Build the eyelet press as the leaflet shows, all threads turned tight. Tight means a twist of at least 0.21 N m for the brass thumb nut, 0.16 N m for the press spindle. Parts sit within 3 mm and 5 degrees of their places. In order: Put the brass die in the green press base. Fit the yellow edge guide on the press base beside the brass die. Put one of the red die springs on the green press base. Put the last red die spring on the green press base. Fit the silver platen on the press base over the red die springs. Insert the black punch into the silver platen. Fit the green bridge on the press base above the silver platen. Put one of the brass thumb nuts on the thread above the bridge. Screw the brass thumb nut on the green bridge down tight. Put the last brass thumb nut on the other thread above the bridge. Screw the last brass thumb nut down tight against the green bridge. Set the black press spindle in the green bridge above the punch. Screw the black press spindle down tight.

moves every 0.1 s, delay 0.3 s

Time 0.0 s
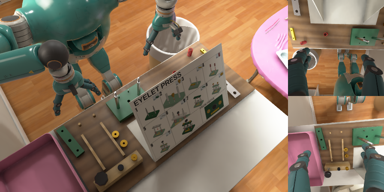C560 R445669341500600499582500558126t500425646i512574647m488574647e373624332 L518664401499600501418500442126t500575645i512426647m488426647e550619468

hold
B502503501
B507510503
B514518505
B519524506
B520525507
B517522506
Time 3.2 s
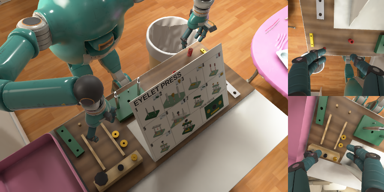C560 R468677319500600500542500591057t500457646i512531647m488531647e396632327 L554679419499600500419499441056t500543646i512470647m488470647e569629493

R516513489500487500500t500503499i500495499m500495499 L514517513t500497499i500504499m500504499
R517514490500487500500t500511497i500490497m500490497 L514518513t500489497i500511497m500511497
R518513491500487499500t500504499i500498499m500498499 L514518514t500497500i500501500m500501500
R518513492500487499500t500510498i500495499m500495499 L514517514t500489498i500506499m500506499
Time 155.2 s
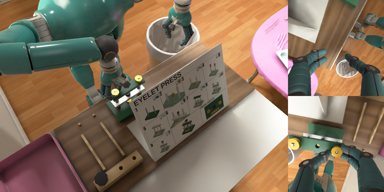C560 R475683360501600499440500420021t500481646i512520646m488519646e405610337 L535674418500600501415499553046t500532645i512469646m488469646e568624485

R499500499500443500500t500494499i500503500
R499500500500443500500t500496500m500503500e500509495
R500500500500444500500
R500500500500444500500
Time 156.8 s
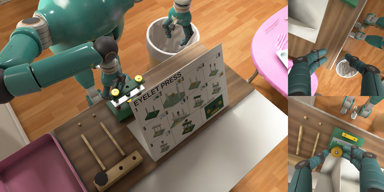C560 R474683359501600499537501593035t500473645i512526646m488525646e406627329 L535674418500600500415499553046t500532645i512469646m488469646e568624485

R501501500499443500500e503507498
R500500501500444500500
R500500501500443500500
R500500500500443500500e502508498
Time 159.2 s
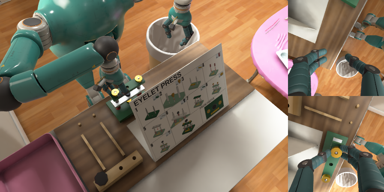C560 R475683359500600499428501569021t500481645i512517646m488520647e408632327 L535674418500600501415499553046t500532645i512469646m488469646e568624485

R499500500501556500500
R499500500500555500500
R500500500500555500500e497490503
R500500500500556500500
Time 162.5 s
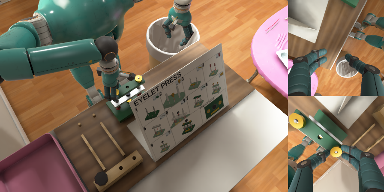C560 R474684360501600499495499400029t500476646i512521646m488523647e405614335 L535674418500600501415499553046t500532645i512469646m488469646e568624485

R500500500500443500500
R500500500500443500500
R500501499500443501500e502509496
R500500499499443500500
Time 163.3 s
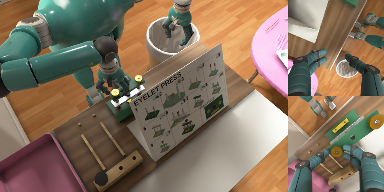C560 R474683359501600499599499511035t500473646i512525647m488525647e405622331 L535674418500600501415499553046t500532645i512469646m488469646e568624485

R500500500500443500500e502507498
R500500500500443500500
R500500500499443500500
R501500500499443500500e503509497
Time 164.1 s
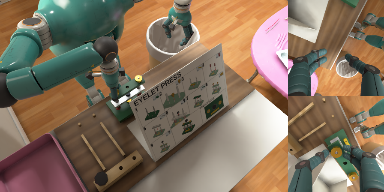C560 R475683359501600499474501597035t500473646i512525647m488525647e407630328 L535674418500600500415499553046t500532645i512469646m488469646e568624485

R500500500499444500500
R500500500500444500500
R500500501500447500500e504508499
R501500501500467500500
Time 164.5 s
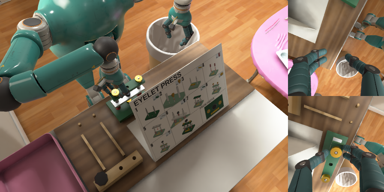C560 R475683359501600499410501543035t500473646i512525647m488525647e408633327 L535674418500600500415499553046t500532645i512469646m488469646e568624485

R500500500500489500500
hold
hold
R500500500499501500500t500505500i500495500m500496500
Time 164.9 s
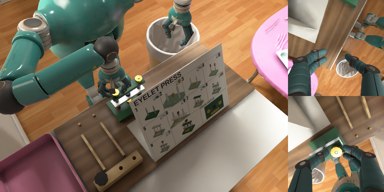C560 R475684359501600500401501483035t500473646i512525647m488525647e409637326 L535674418500600501415499553046t500532645i512469646m488469646e568624485

R500500500499502500500t500506500m500495500
R500500500500503501500i500495500m500495500
R500500500500504501500t500506500i500495500m500495500
R500500500500509500500t500501500i500495500m500495500
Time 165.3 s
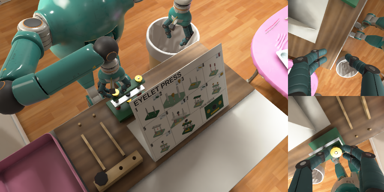C560 R475684359501600499401501484028t500477646i512522647m488523647e409636326 L535674418500600500415499553046t500532645i512469646m488469646e568624485

R500500500500517500500i500495500m500495500
R500500499500533500500t500504498i500499499m500498499
R500500499500548500500t500509497i500497498m500496498e497491502
R500500500500555500500t500513496i500495498m500493497
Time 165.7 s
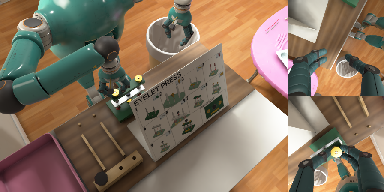C560 R475683359500600499400500499023t500478646i512517647m488519647e409636326 L535674418500600501415499553046t500532645i512469646m488469646e568624485

R500500500500555499500t500513496i500493498m500491497
R499500500500555499500e495491502
R499500500501556500500t500511496
R499500500501556500500
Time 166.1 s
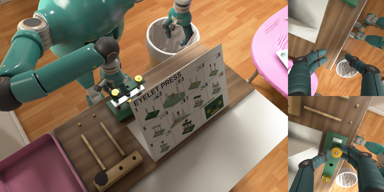C560 R475684359500600499421501562020t500481645i512517646m488519647e408633327 L535674418500600501415499553046t500532645i512469646m488469646e568625485

R499500500500556500500e497490503
R499500500500555500500
R500500500500555500500
R500500500500556500500e498491503
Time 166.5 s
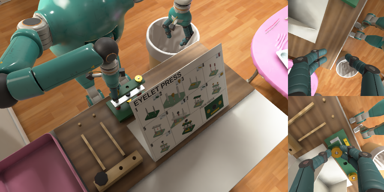C560 R474684359501600500494500600020t500481645i512517646m488519647e407630328 L535674418500600501415499553046t500532645i512469646m488469646e568625485

R500500500500556500500
R500500500500555500500
R500500500500555500500e498490504
R500500500500555500500
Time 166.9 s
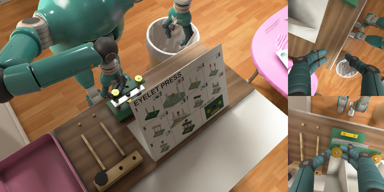C560 R474684359501600499570500571020t500481645i512517646m488519647e406626329 L535674418500600501415499553046t500532645i512469646m488469646e568624485

R500500500500556500500
R500500500500556500500e497491503
R500500499500555500500
R500500499500555500500
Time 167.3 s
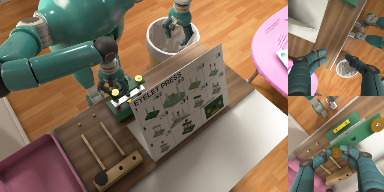C560 R474684360501600499600499495020t500481645i512517646m488519647e405622331 L535674418500600500415499553046t500532645i512469646m488469646e568625485

R500500499500556500500e498489505
R499500499500556500500
R499500499500555500500
R499500499500555500500e500491505
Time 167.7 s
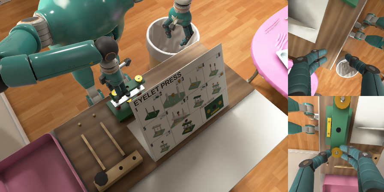C560 R475684360501600499555499416020t500481645i512517646m488519646e405618333 L535674418500600500415499553046t500532645i512469646m488469646e568624485

R499500499500556500500
R499500499500556500500e500489507
R499500499500552500500
R499500500500532501500
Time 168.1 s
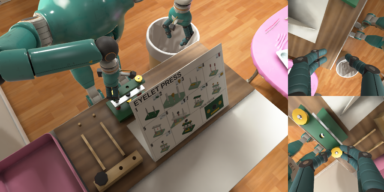C560 R475684360501600499474499403019t500481645i512517646m488518646e405614335 L535674418500600500415499553046t500532645i512469646m488469646e568624485

R499500500500511501500
R498500500500502500500
hold
hold
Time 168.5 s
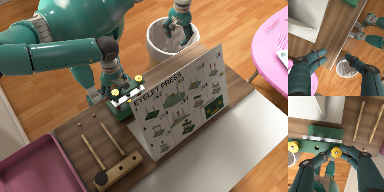C560 R475684360501600499431500427019t500481645i512517646m488518646e405611337 L535674418500600501415499553046t500532645i512469646m488469646e568625485

R500500500500500500500
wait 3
R499500500500497501500t500509497i500494498m500493498
R498500500501492501500t500504499i500497499m500497499
R499500500501473501500t500499500i500501500m500501500
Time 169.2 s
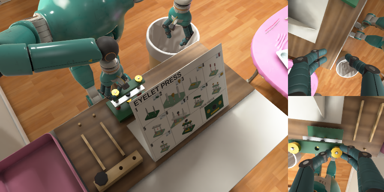C560 R475684360501600499430500428019t500481645i512517646m488518646e405611337 L535674418500600500415499553046t500532645i512469646m488469646e568625485

R499500500500453501500t500498500i500502500m500502500
R499500501500445500500t500497500i500503500m500503500e500508495
R499500501500444500500t500497500i500504500m500504500
R499500500500443500500t500495499i500507500m500505500
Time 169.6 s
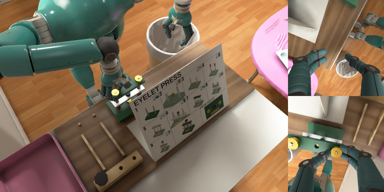C560 R475684360500600500446500416021t500480646i512517647m488519647e405612336 L535674418500600500415499553046t500532645i512469646m488469646e568625485

R499500500500443500500t500496500i500506500e500509496
R500500499500443500500t500498500
R500500500500443500500i500501500
R500500500500444500500e500508496
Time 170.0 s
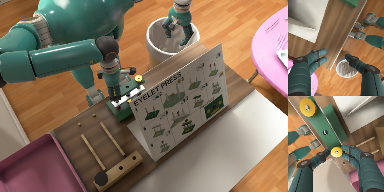C560 R474684360500600499527499404030t500476646i512522647m488523647e406617333 L535674418500600500415499553046t500532645i512469646m488469646e568624485

R500500499500443500500
R500500499500443500500
R500500499500443500500e501508497
R500500500499443500500
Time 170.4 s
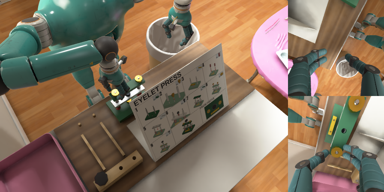C560 R474684360501600499591499458035t500473646i512526647m488525647e405621332 L535674418500600500415499553046t500532645i512469646m488469646e568625485

R500500500499443500500
R500501500500443500500e502509497
R501500499500444501500
R501500499500444500500e501506498
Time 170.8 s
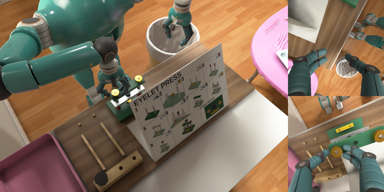C560 R474684359501600498586500552035t500474646i512526647m488525647e406626329 L535674418500600500415499553046t500532645i512469646m488469646e568625485

R501500500500443500500
R500500500500443500500
R500500500500443500500e503508498
R500500500499443500500
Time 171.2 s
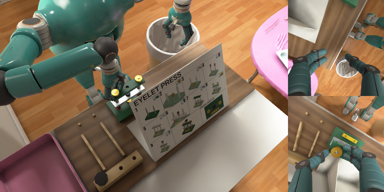C560 R475684359501600499527500596035t500474646i512526647m488525647e406628328 L535674418500600501415499553046t500532645i512469646m488469646e568625485

R501500501499443500500
R501500501500443500500e503507498
R501500501500443500500
R500500501500443500500
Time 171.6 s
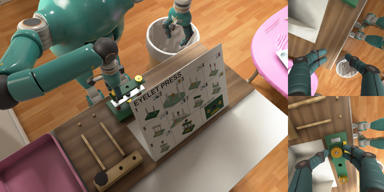C560 R475684359501600500445501583035t500474646i512526647m488525647e407632327 L535674418500600501415499553046t500532645i512469646m488469646e568625485

R499501500500447500500e503508499
R500500500500467500500
R500499500500489500500
hold
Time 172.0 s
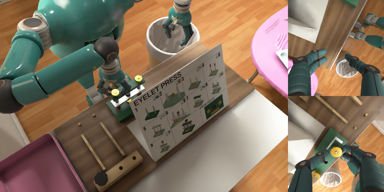C560 R475684359501600500401501512035t500474646i512526647m488525647e409636326 L535674418500600501415499553046t500532645i512469646m488469646e568624485

hold
R500501500499501500500t500505500i500495500m500496500
R500501500499502500500m500495500
R500500500499503500500t500506500i500495500m500495500
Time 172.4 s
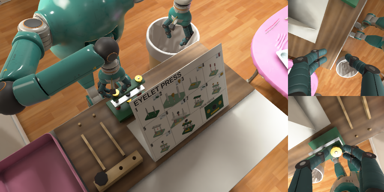C560 R475684359500600500402500482035t500474646i512526647m488525647e409637326 L535674418500600500415499553046t500532645i512469646m488469646e568625485

R500500500500504499500t500506500i500495500m500495500
R500500500500509500500t500506500i500495500m500495500
R500500500500518500500t500500499i500494500m500495500
R500500500500534500500t500503499i500498500m500499500e498494501
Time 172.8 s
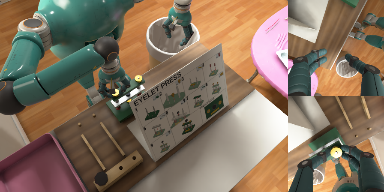C560 R475684359501600499401500486025t500479646i512521647m488520647e409637326 L535674418500600500415499553046t500532645i512469646m488469646e568625485

R499500499500548500500t500507497i500496498m500496498
R500500499500554500500t500512496i500493497m500494497e498492502
R500500499500555500500t500514495i500492497m500493497
R499500499500555500500e498490503
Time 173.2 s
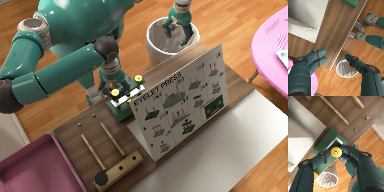C560 R475684359501600499403501525022t500479646i512519647m488518647e409636326 L535674418500600500415499553046t500532645i512469646m488469646e568625485

R499500500500555500500i500491497m500493498
R499500500500556500500m500492498
R499500500501556499500t500512496e495492502
R499500500500555499500
